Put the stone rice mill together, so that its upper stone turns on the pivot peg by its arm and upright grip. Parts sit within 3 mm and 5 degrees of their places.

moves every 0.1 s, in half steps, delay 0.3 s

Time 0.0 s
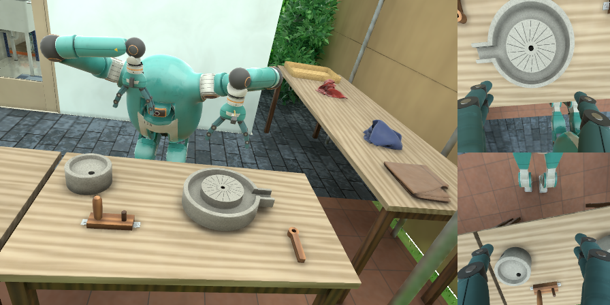C530 R427630534501600499600499496126t500425646i512574647m488574647e354586537 L521630497499600500400499503126t500575645i512426647m488426647e560585561

hold
B504499495
B513496481
B525492463
B536489449
B542487441
B542486439
B538487443
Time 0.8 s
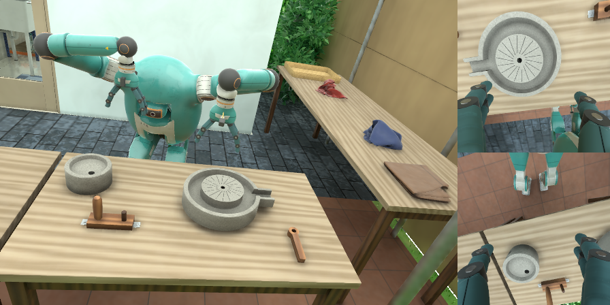C530 R417629528500600499599500488126t500425646i512574647m488574647e347586537 L509629485499600500401499510126t500575645i512426647m488426647e554585549

B531490455
B520494472
B507498489
hold
hold
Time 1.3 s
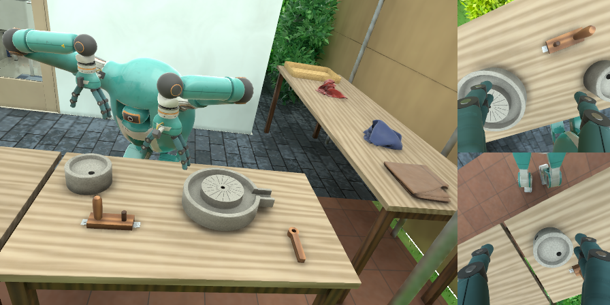C530 R389630514501600499595499469126t500425646i512574647m488574647e321586539 L469630453500600501405499530126t500575645i512426647m488426647e526585506

hold
hold
hold
hold
L499500498500498500500t500499500i500501500m500501500
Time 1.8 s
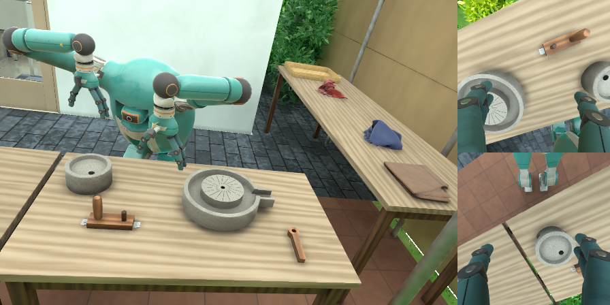C530 R388630515500600499595499468126t500425646i512574647m488574647e319586539 L469630453499600500405499531126t500575645i512426647m488426647e523585503

L487510490500486500500t500491500i500509500m500509500
L476518483500474500500t500488500i500512500m500512500
L475520481500468500500t500489500i500511500m500511500
L478518484500466500500t500492500i500511500m500511500
L480514488500464500500t500493500i500511500m500511500
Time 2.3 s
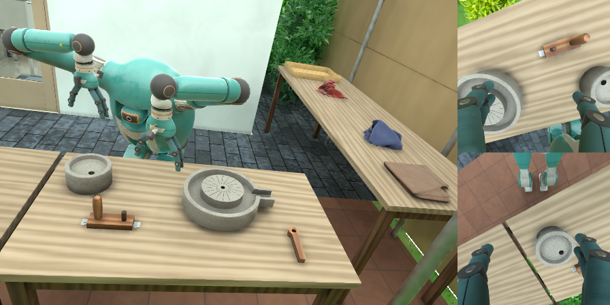C530 R388630515500600499595499468126t500425646i512574647m488574647e319586539 L467631451499600500403499524121t500570646i512432647m488432647e522585502

L480512488497464500500t500494500i500511500m500511500
L483512488497466500500t500494500i500511500m500511500
L486512488500466500500t500494500i500511500m500511500
L485512487500464500500t500493500i500511500m500511500e481494492
L483512488500464500500t500492500i500511500m500511500e481490495
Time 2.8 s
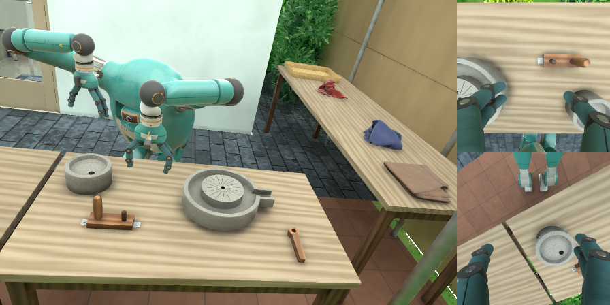C530 R388630515500600499595499468126t500425646i512574647m488574647e319586539 L461635447500600500400500491091t500556646i512449647m488449647e517585498

L484510489500466500500t500491500i500512500m500512500
L484510489500466500500t500491500i500505500m500505500
L487512490500466500500t500491500i500505500m500505500
L487512490500466500500t500490500i500504500m500504500
L484512489498464501500t500500499i500502499m500502499
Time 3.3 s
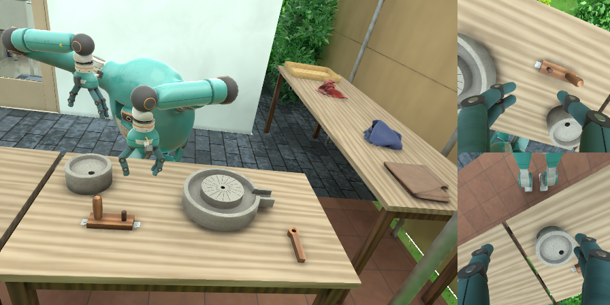C530 R388630515500600499595499468126t500425646i512574647m488574647e319586539 L456638444500600500409500459063t500545646i512466647m488466647e512583496

L484514489497464500500t500493498i500508498m500508498
L487514490499466498500t500496500i500501500m500501500
L487516490500466500500t500495500
L484518489500466500500t500497500i500501500m500501500
L484520489500466500500t500498500i500499500m500499500
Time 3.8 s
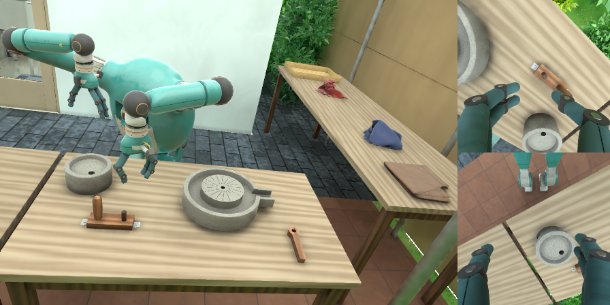C530 R388630515500600499595499468126t500425646i512574647m488574647e319586539 L452642441500600500428500431047t500536645i512472646m488472646e507584493

L484526489500466500500e479500493
L483534488500470500500
L482542486500482500500
L483554488
L488556491
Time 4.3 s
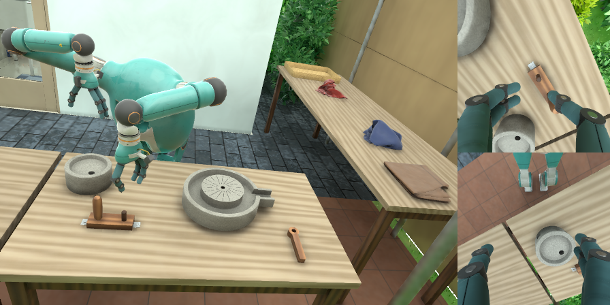C530 R388630515500600499595499468126t500425646i512574647m488574647e319586539 L448648438500600500454501411044t500531645i512471646m488471646e502585491

L494552495498500501500
L496544498
L499536498
L500520500
hold
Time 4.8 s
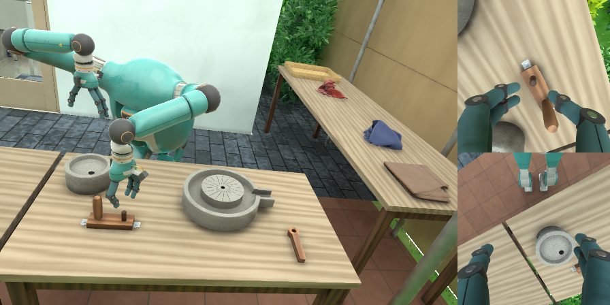C530 R388630515500600499595499468126t500425646i512574647m488574647e319586539 L445662436500600500459500409044t500531645i512470646m488470646e498590487

L500500500
hold
hold
L500510500t500492500i500508500m500508500
L500520500t500488500i500512500m500512500
L498524501t500488500i500512500m500512500
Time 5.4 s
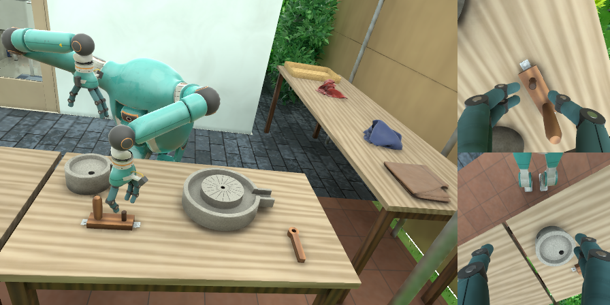C530 R388630515500600499595499468126t500425646i512574647m488574647e319586539 L444666435500600500459500409044t500531645i512470646m488470646e498592486

L498524501t500488500i500512500m500512500
L500522500t500498500i500501500m500501500
L500522500t500494498i500505499m500505499
L500522500t500497500i500502500m500502500
L500518500t500494499i500505499m500505499
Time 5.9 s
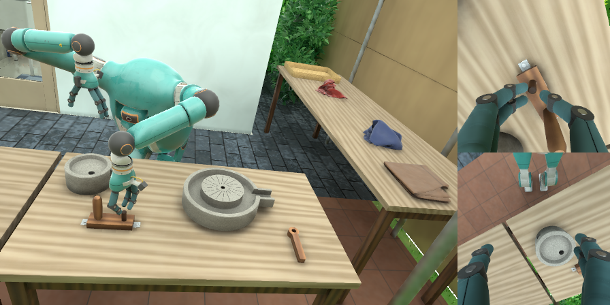C530 R388630515500600499595499468126t500425646i512574647m488574647e319586539 L444671436500600500459500409015t500516645i512484647m488484647e497594485

L500512500t500499501i500502500m500502500
L500510500t500499500e493498498
Lt500494497i500505498m500505498
L500504500t500487494i500509496m500509496
Li500510496m500509496
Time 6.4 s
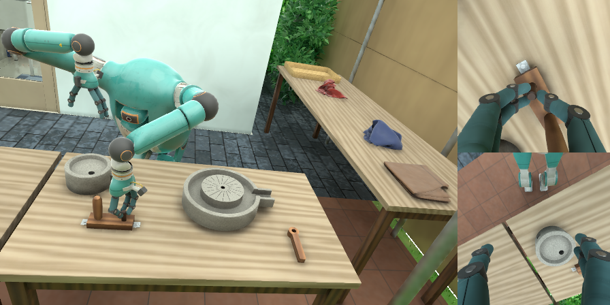C530 R388630515500600499595499468126t500425646i512574647m488574647e319586539 L444676435500600500459500409009t500513645i512487646m488487646e497596484

Li500510496m500508497
L500500500t500489495
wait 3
L500496500
L500480500
L500464500
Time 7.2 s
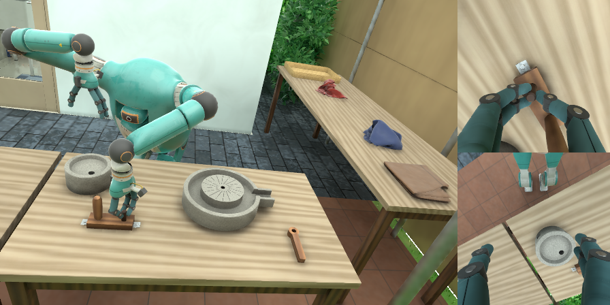C530 R388630515500600499595499468126t500425646i512574647m488574647e319586539 L444677436500600500459500409005t500510644i512488645m488490645e496595484

L501444502
L508430504
L527428515
L547438527
L567458537
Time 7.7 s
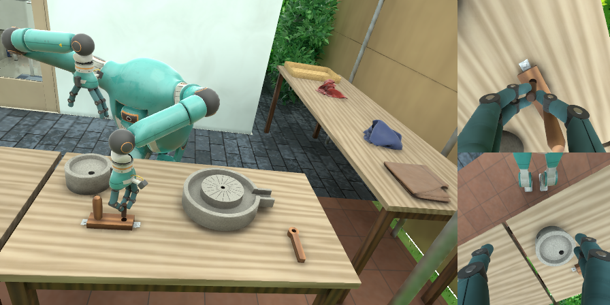C530 R388630515500600499595499468126t500425646i512574647m488574647e319586539 L445667436500600500459500409005t500510644i512488645m488490645e498592486

L582476547
L591488551e590498554
L591492551
L591492551
L592492553
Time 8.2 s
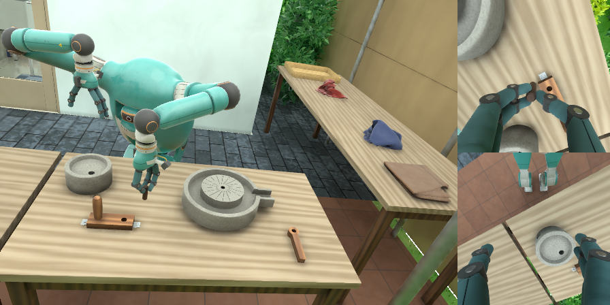C530 R388630515500600499595499468126t500425646i512574647m488574647e319586539 L462655445500600499459499409005t500510644i512488645m488490645e514587495

L591492551
L592492550
L591492551
L588492551
L584496546
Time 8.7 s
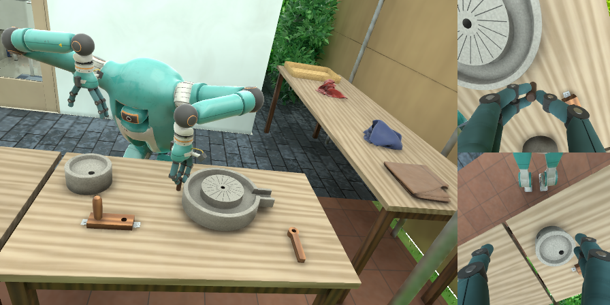C530 R388630515500600499595499468126t500425646i512574647m488574647e319586539 L487652460500600499459499409004t500510644i512488645m488490645e537593512

L575502541
L567508537e525524559
L559510533
L547508527502500499500
L535506519
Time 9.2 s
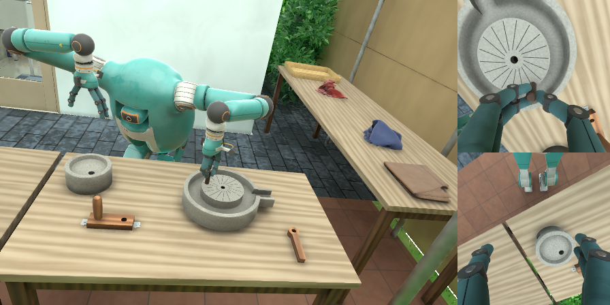C530 R388630515500600499595499468126t500425646i512574647m488574647e319586539 L510652472500600499459499409004t500510644i512488645m488490645e552607532

L520504510
hold
hold
hold
hold
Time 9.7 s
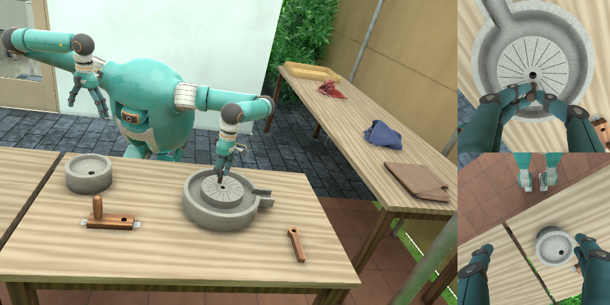C530 R388630515500600499595499468126t500425646i512574647m488574647e319586539 L520653478500600500459500409004t500510644i512488645m488490645e555610542

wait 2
L509504495504500499500
L517508489509500498500
L517510489
L514510492504500499500
L508512497
L502514499502500499500
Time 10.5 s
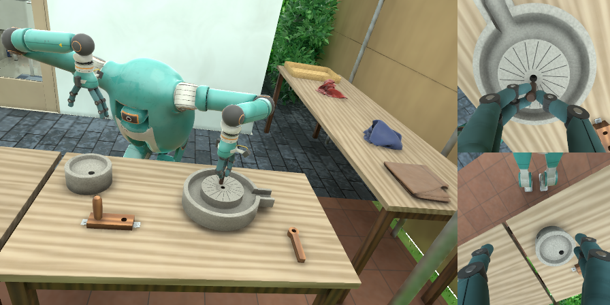C530 R388630515500600499595499468126t500425646i512574647m488574647e319586539 L522654477501600503459503409004t500510644i512488645m488490645e555609541

L500514500
L500516500
L500520500
L500522500i500511496m500507498
L501516502
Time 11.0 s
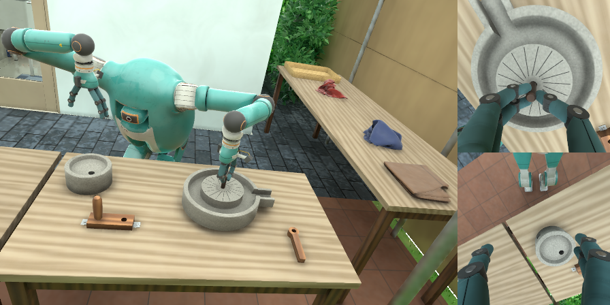C530 R388630515500600499595499468126t500425646i512574647m488574647e319586539 L524658476502600505459506409004t500510644i512488645m488490645e555608540

hold
L500506500
hold
L500504500t500492497i500508497m500505498
L500502500t500497499i500503499m500502499
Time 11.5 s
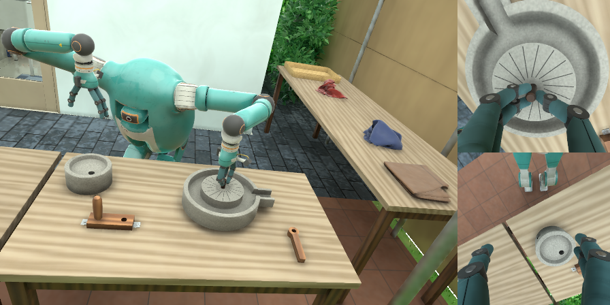C530 R388630515500600499595499468126t500425646i512574647m488574647e319586539 L524661476502600505459506409004t500510644i512488645m488490645e555608540

L500500500t500501500i500499500m500499500
L500498500t500502500i500498500m500498500
L500492500t500503500i500497500m500497500
L501476502m500497500
L502466503
L505472514t500501500m500498500
L510488525t500503500i500499500m500498500
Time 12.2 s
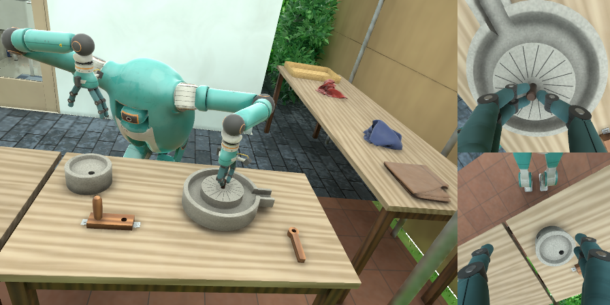C530 R388630515500600499595499468126t500425646i512574647m488574647e319586539 L524660476502600505459506409010t500513644i512485646m488487646e555608540

L508504524t500503501m500498501
L505516516t500503501i500498501m500498501
L502522509t500502501
L501530504t500503501
L501534502e501508502
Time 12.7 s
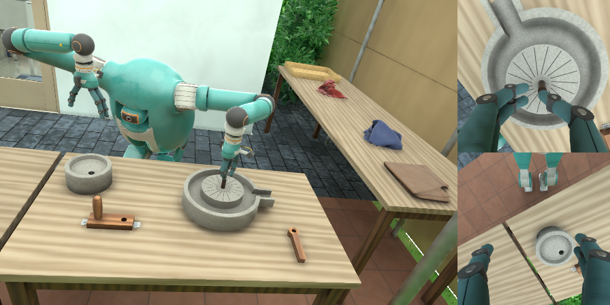C530 R388630515500600499595499468126t500425646i512574647m488574647e319586539 L525656480502600505459505409015t500516644i512484646m488484646e556609544

L501532502t500503502
L502522503
Lt500506504
Lt500507504
Lt500508504
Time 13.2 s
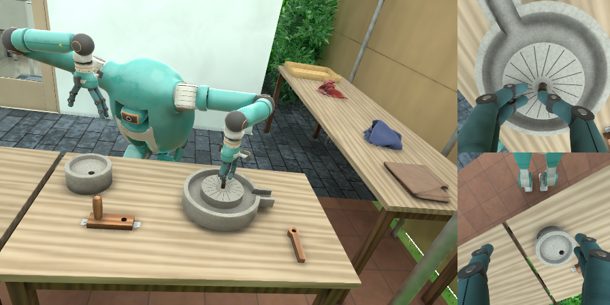C530 R388630515500600499595499468126t500425646i512574647m488574647e319586539 L525660480502600503459504409014t500514643i512483647m488483647e556611546

L502522503t500509504
L502522503t500509505
R502502496500502500500 Lt500515505i500496500m500495500
R495512486506512498500 L502516503t500526504i500487500m500487500
R487522477512522496500 L501510502t500539502i500480500m500479500
R485524474514528495500 L499506498t500547499i500474500m500474500
R486522475515530493500 L498504494t500551494i500473500m500472500
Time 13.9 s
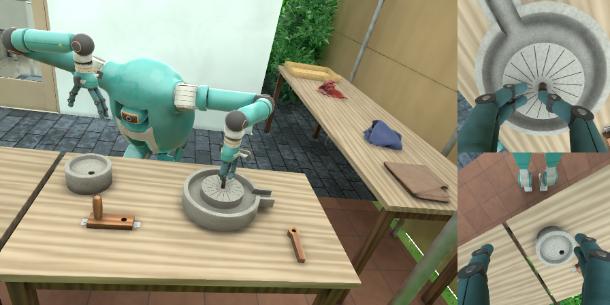C530 R388630515501600499594499466126t500425646i512574647m488574647e319586539 L525659481501600503459503409019t500517644i512481647m488481647e556611546

R486520483514530492500 L498494497t500524497i500472499m500472499
R486518485513530490500 L500486500t500513500i500475499m500473499
R488516484513532490500 L500468500t500503503i500479499m500480499
R489516486513532490500 L494450499t500501503m500488500
R489516486510530490500e481512512 L470446498501498504500t500501501
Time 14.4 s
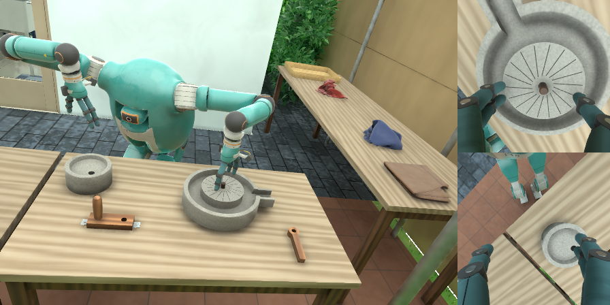C530 R384636509509599512581499442126t500425646i512574647m488574647e316592539 L525659480502600505459505409113t500572643i512443647m488442647e556610545

R489514486510530490500e479508516 L442456497503498508500
R490514487510530487500 L421480496504498512500
R490516487510530487500 L407500494505496516500
R489514489507530487500 L399510495508496519500
R489514489507530487500 L399512495508496524500
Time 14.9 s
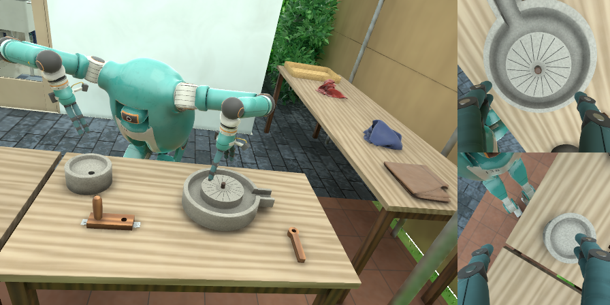C530 R381640505524596518561500421126t500425646i512574647m488574647e312596541 L516647480498600506460505409126t500575645i512426646m488426647e555608540

R489514489506530485500 L399510495508494527500
R490514487506530485500 L399510495508494527500
R490516487506530485500 L399512495509494528500
R489516489503532485500 L401512496508494529500
R489516489503530485500 L402510495508494529500
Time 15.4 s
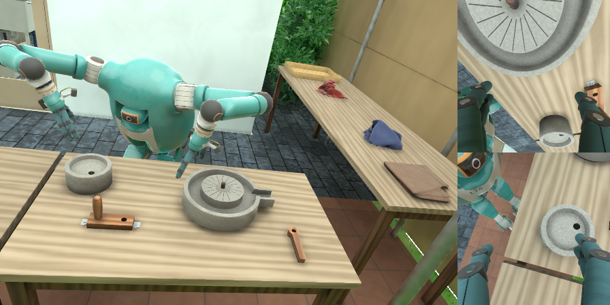C530 R378644502541590515535500406126t500425646i512574647m488574647e305601546 L488650479477596513463504407126t500576645i512426646m488426647e550602529

R489516489503530485500 L402510495508494529500
R489516489501530484500e477506536 L401510493507494528500
R489518489499530483500 L401510493507494528500
R490520487499532483500 L399512495505494526500e467490457
R492522486501532484500 L399512495503494523500e459490454
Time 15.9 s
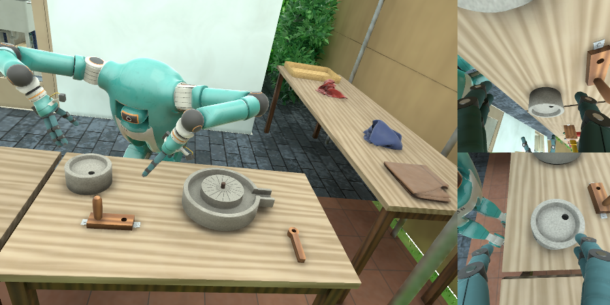C530 R376648498557582504507500400126t500425646i512574647m488574647e299606553 L460652477452586519467502405126t500576645i512426646m488426647e544599519

R493524485498530484500 L404514497502496519500
R498532484496528485500 L410522499502498516500
R506542482498518491500 L423532502
R517552479 L439542507501498504500
R522546483499502498500 L458540508
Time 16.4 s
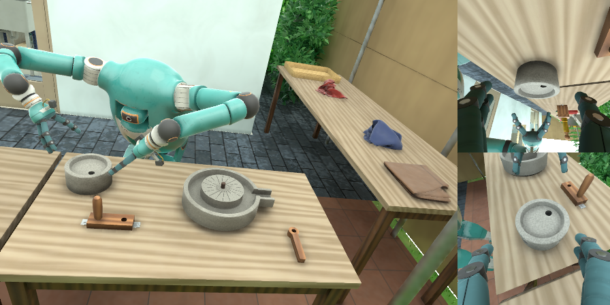C530 R374654494567573484478500403126t500425646i512574647m488574647e293609563 L432656476435573520471501404126t500576645i512426646m488426647e534597506

R521534491 L474532505
R513518497 L486518505
hold
hold
L502500499
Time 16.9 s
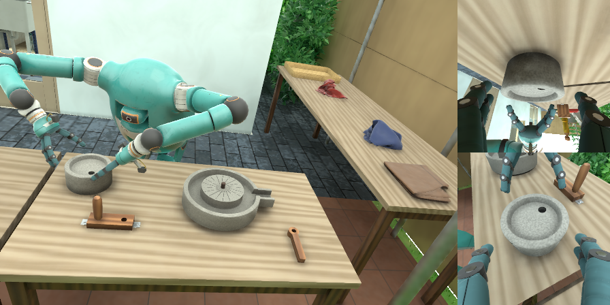C530 R378665490568570480472500404126t500425646i512574647m488574647e293615560 L419665478432571520472501404126t500576645i512426646m488426647e523600496

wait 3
R509528495t500505500i500495500m500495500 L491526505t500494500i500506500m500505499
R520554490 L481552508
R526558488t500504500i500496500m500496500e515522471 L473556508t500494500i500505500m500504499e465512474
R530546489t500504500i500496500m500496500 L471544508t500496500i500505500m500505500
R528528493i500496500m500496500 L473528508t500497500i500505500m500506500
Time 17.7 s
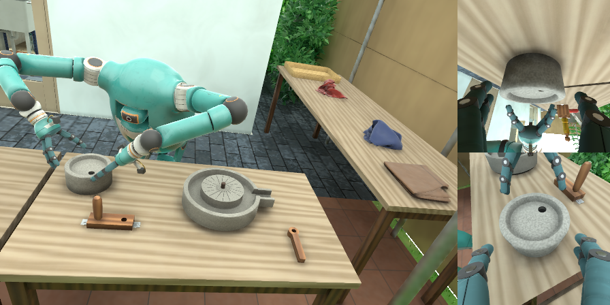C530 R379668489568570480472500404126t500426646i512572647m488572647e294616559 L418668478432571520472500404126t500574645i512428647m488428647e522600495

R525516496t500503500i500499501m500496500 L475516507t500499500i500505500m500503501
R526506495t500499500m500496499 L475508507t500500501i500505500
R526502495t500503502i500493503m500501500 L475502507t500491503i500504501m500512504
R522500496t500516505i500483505m500491503 L477500506t500476506i500515503m500523506
R520498497t500531506i500474506m500480504 L478498504498500501500t500464506i500526504m500532507
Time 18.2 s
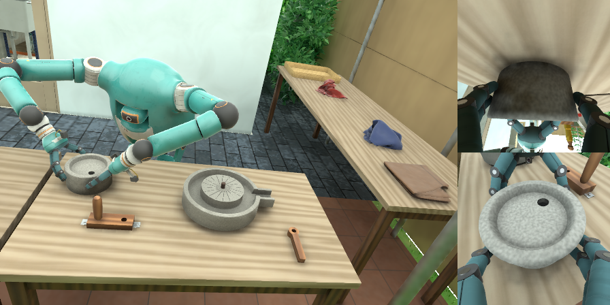C530 R385678486568571480472500404124t500429645i512574644m488565647e297621552 L412678480432571520472500404124t500572644i512435646m488426643e515603489

Rt500540505i500466506m500471504 Lt500461506i500529504m500535507
Lt500461505
hold
hold
R520494497 L475494507
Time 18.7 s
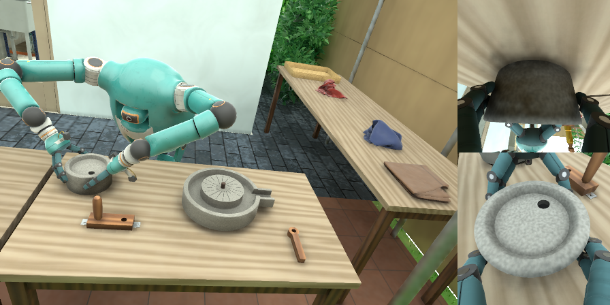C530 R387679486567571480472500404126t500425644i512576644m488568646e299621550 L410679480433572519473500404126t500574644i512433645m488424643e513603489

R523488497 L473488508
R525478496 L473478508
R523466497 L473466508
R523450497 L472450507
R525436496 L474438505
R528428496 L475430507
R528424496496498495500e510468490 L478426507
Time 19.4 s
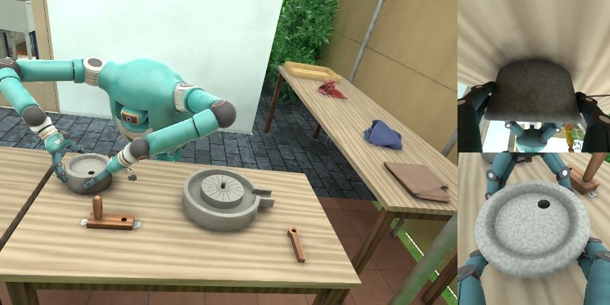C530 R387678486566572481472501404126t500426644i512576644m488568646e299620550 L410678481434572520472501404126t500574644i512434646m488425644e513601489

R528422496e508462494 L477422506
R526422498 L476424508
R526424498 L475424507
R526432498 L476432508
R528434496 L477434506
